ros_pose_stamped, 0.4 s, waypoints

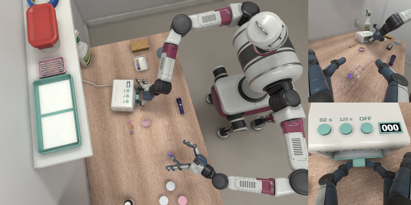R 788 -44 20, 55 -21 -81, -26 -96 7, 34, tips 0 -27 145, 23 102 129, 0 25 146, -23 102 129. L 649 325 138, 58 -77 -26, -79 -61 4, 74, tips 0 49 145, 23 -103 129, 0 -42 147, -23 -103 129. Camera 793 472 1360, -6 -32 -94, -97 23 -2
right_pose: {position: {x: 0.7877, y: -0.0438, z: 0.0203}, orientation: {x: 0.944, y: -0.112, z: 0.300, w: 0.074}}
right_gripper: {position: 0.0343}
right_thumb: {thumb_x: 0.0000, thumb_y: -0.0273, thumb_z: 0.1448}
right_index: {index_x: 0.0230, index_y: 0.1024, index_z: 0.1295}
right_middle: {middle_x: 0.0000, middle_y: 0.0247, middle_z: 0.1464}
right_ring: {ring_x: -0.0230, ring_y: 0.1024, ring_z: 0.1295}
left_pose: {position: {x: 0.6492, y: 0.3255, z: 0.1377}, orientation: {x: 0.717, y: -0.341, z: 0.538, w: 0.283}}
left_gripper: {position: 0.0738}
left_thumb: {thumb_x: 0.0000, thumb_y: 0.0493, thumb_z: 0.1454}
left_index: {index_x: 0.0230, index_y: -0.1026, index_z: 0.1292}
left_middle: {middle_x: 0.0000, middle_y: -0.0422, middle_z: 0.1466}
left_ring: {ring_x: -0.0230, ring_y: -0.1026, ring_z: 0.1293}

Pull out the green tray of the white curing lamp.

right_pose: {position: {x: 0.7878, y: -0.0441, z: 0.0200}, orientation: {x: 0.944, y: -0.113, z: 0.300, w: 0.074}}
right_gripper: {position: 0.0126}
right_thumb: {thumb_x: 0.0000, thumb_y: -0.0152, thumb_z: 0.1418}
right_index: {index_x: 0.0230, index_y: 0.0952, index_z: 0.1356}
right_middle: {middle_x: 0.0000, middle_y: 0.0066, middle_z: 0.1413}
right_ring: {ring_x: -0.0230, ring_y: 0.0952, ring_z: 0.1356}
left_pose: {position: {x: 0.6663, y: 0.3478, z: 0.1070}, orientation: {x: 0.711, y: -0.466, z: 0.462, w: 0.254}}
left_gripper: {position: 0.0652}
left_thumb: {thumb_x: 0.0000, thumb_y: 0.0451, thumb_z: 0.1454}
left_index: {index_x: 0.0230, index_y: -0.1030, index_z: 0.1292}
left_middle: {middle_x: 0.0000, middle_y: -0.0395, middle_z: 0.1466}
left_ring: {ring_x: -0.0230, ring_y: -0.1030, ring_z: 0.1292}
